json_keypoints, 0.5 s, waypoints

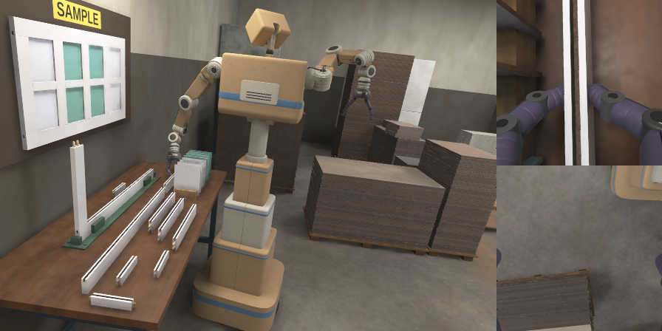R 171 -496 1260, 0 0 -100, 0 100 0, 126, tips 0 -74 146, 0 74 147. L -10 494 768, -45 -26 -85, -19 96 -19, 11, tips 0 14 145, 0 -14 146. Base. Camera -1655 -343 1453, 93 22 -30, 26 -96 11
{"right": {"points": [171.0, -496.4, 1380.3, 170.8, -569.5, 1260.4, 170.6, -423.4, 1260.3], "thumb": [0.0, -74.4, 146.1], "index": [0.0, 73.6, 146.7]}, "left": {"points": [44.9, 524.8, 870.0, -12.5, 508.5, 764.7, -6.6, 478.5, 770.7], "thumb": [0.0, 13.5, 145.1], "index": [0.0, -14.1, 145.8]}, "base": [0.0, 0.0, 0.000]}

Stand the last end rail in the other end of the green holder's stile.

{"right": {"points": [170.9, -496.1, 1380.5, 170.7, -569.2, 1260.5, 170.6, -423.1, 1260.5]}, "left": {"points": [45.6, 537.6, 949.9, -9.7, 517.1, 844.9, -6.2, 497.8, 848.8], "thumb": [0.0, -17.4, 127.0], "index": [0.0, 28.9, 115.9]}}
